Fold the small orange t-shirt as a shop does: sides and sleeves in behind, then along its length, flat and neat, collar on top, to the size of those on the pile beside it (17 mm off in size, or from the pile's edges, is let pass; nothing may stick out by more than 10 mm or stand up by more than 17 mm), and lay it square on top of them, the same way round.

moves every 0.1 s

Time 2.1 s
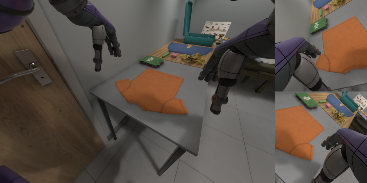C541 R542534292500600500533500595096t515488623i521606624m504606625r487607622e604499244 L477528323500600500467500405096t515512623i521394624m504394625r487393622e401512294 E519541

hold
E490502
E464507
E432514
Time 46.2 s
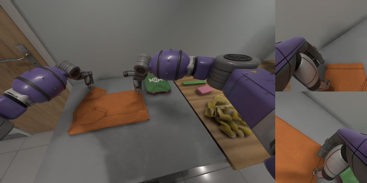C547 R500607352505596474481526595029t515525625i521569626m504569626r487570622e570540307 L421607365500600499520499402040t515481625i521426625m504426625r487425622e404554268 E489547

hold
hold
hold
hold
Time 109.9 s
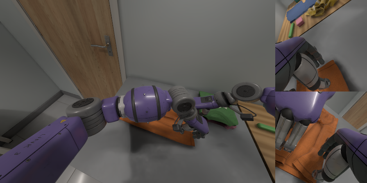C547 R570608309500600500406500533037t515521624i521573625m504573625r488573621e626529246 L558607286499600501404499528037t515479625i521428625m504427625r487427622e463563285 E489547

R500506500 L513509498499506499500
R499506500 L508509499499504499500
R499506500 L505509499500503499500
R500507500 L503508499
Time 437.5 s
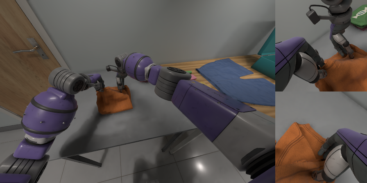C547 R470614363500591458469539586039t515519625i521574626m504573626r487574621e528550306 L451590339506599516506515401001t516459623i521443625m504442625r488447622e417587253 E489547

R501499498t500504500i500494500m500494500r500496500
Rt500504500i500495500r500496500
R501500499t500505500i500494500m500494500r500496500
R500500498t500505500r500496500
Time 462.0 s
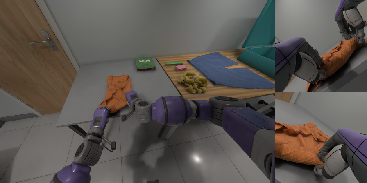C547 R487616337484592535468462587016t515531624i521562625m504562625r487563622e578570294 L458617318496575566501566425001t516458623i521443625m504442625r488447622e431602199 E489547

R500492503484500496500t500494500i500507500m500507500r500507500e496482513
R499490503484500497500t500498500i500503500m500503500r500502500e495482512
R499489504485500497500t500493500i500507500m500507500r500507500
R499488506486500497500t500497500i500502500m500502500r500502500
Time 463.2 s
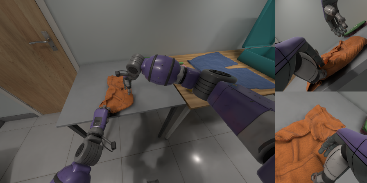C547 R484604352497597475467522592051t515514624i521580625m504580625r487581621e562553307 L458617318496575566501566425001t516458623i521443625m504442625r488447622e431602199 E489547

R495501523494500499500e477492506
R496502519496500499500
R499502511
R500501504 L500500500
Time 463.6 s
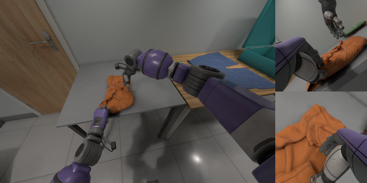C547 R483605360498595468467529590059t515510624i521584625m504584625r487585621e554550309 L458617318496575566501566425001t516458623i521443625m504442625r488447622e431602199 E489547

hold
hold
R499502499
R498505498499500500500t500499500
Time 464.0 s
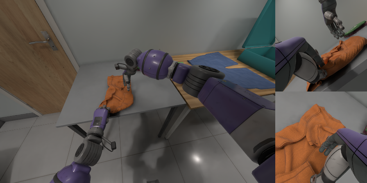C547 R483605360498595469467529590059t515510624i521584625m504584625r487585621e554550309 L458617318496575566501566425001t516458623i521443625m504442625r488447622e431602199 E489547

R497508496
R495510495499500500500i500501500m500501500r500501500
R494513494499500500500
R494514494499500499500
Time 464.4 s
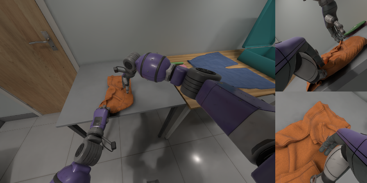C547 R481608358498595467467530590060t515509624i521585625m504585625r487585621e552553308 L458617318496575566501566425001t516458623i521443625m504442625r488447622e431602199 E489547

R495513495499500499500
R495511495499500500500t500499500
R496509496499501500500
R498506497t500502500i500498500m500498500r500498500
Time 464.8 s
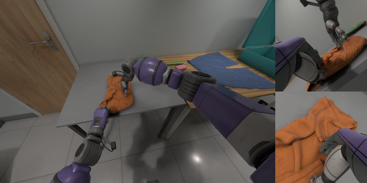C547 R479614356498594466468532589061t514509624i521585625m504585625r487585621e550555308 L458617318496575566501566425001t516458623i521443625m504442625r488447622e431602199 E489547

R500504497t501505500m500499500
R501503497t501503500i500498500m500498500r500498500
R501501498m500499500r500496500
R501501498t500505500i500496500m500498500r500494500
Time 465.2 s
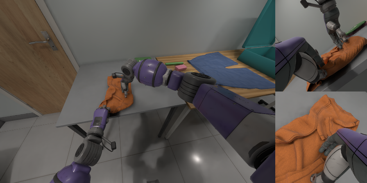C547 R479615354498594466468532589056t515512624i521583625m504583625r487583621e550556307 L458617318496575566501566425001t516458623i521443625m504442625r488447622e431602199 E489547

R501501497t500502500i500498500m500498500r500498500
R501501497t500504500i500495500m500495500r500495500
R501500498499499500500t500504500i500495500m500495500r500495500
R501500498i500495500m500495500
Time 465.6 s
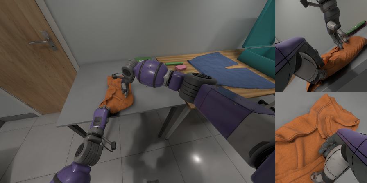C547 R479616353498594465468533589047t515516624i521578625m504579625r487576621e551556307 L458617318496575566501566425001t516458623i521443625m504442625r488447622e431602199 E489547

R501500498499500500500t500504500i500495500m500495500r500495500
R501501497t500503500i500495500m500495500r500495500
R501501497499500500500t500503500i500495500m500495500r500495500
R501501498498500500500t500503500i500495500m500495500r500495500
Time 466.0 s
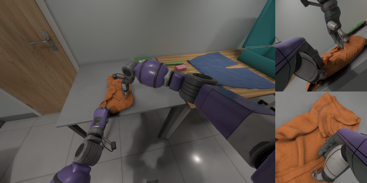C547 R480616352499593464468534588037t515520624i521572625m504573625r487570621e552556307 L458617318496575566501566425001t516458623i521443625m504442625r488447622e431602199 E489547

R501500498498500499500t500504500i500495500m500495500r500496500
R500500498498500499500t499506500i500495500m500495500r500495500
R500500498t499504500i500495500m500495500r500496500
R501500498t500506500i500495500m500495500r500495500
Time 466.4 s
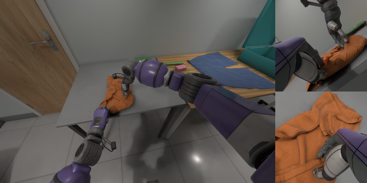C547 R480616351499592462468536588025t515526624i521565625m504566625r487565621e551556307 L458617318496575566501566425001t516458623i521443625m504442625r488447622e431602199 E489547

R501500497i500495500m500495500
R501500497t500504500i500495500m500495500r500495500
R501500498t500504500i500496500m500495500
R501500499t500504500i500497500m500496500
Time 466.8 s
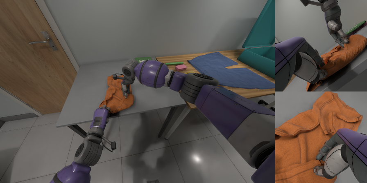C547 R480616350499592462468536588014t515531624i521559626m504560625r487559622e553556307 L458617318496575566501566425001t516458623i521443625m504442625r488447622e431602199 E489547

R501500499t500504500
Ri500498499r500496500
Rt500506498i500495498m500497499r500493500
Rt501510497i500493498m500496499
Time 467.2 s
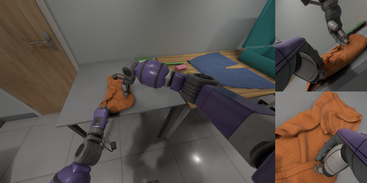C547 R480616350499592462468536588008t515534624i521557625m504558625r487556622e553557307 L458617318496575566501566425001t516458623i521443625m504442625r488447622e431602199 E489547

Rt501508498
hold
Rt500503499r500499500
Rt500505498i499496499m500498499r500498500 Lt500494498i500505499m500502499
R500501499t500507498i499495499 Lt500493498
